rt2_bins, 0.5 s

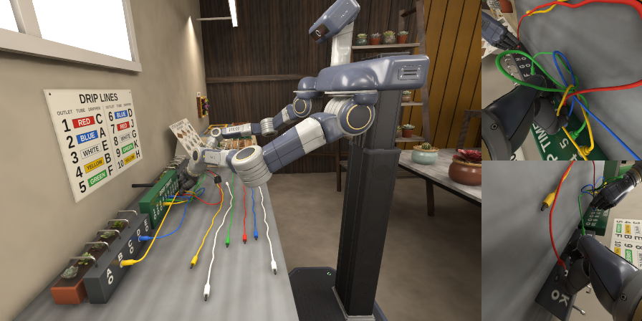R 661 -361 35, 67 -13 -73, 0 99 -17, 2, tips 18 35 107, 19 58 108, 7 45 63, -10 43 56, -22 42 51. L 661 -38 34, 67 23 -70, -1 95 30, 2, tips 18 -33 108, 19 -56 108, 7 -45 62, -10 -43 56, -22 -42 51. Base. Camera 366 846 458, 3 -95 -30, -100 -2 -4

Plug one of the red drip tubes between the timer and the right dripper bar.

0 140 129 128 128 135 126 255 128 128 128 128 128 128 128 128 128 128 128 128 128 128 128 128 128 128 128 128 128 255 128 128 128 128 128 128 128 128 128 128 128 128 128 128 128 128 128 128
